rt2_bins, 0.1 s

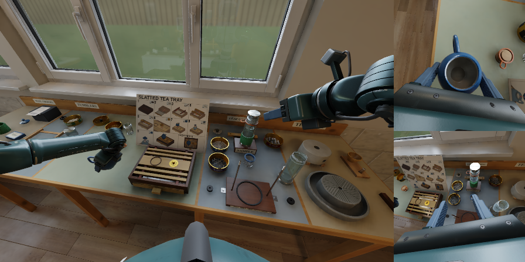R 444 -225 1207, 73 14 -67, 19 -98 0, 59. L 535 408 901, 17 55 -82, 95 -30 0, 88. Base. Head 0 39. Camera 115 0 1418, 78 0 -63, 0 -100 0

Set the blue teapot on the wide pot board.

0 128 128 128 128 128 128 118 129 122 132 128 128 113 67 128 128 128 128 128
